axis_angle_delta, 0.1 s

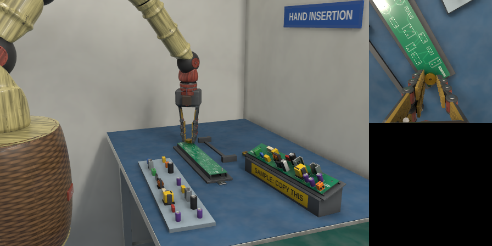R 563 396 50, 0 0 -100, -97 25 0, 24. Base. Camera 450 -993 466, 7 97 -25, 100 -7 -2

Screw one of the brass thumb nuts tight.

position: -0.1 -0.1 0.0; rotation: -0.35 0.40 -0.85 0.5; gripper: 1.4
base: 0.0 0.0 0.0
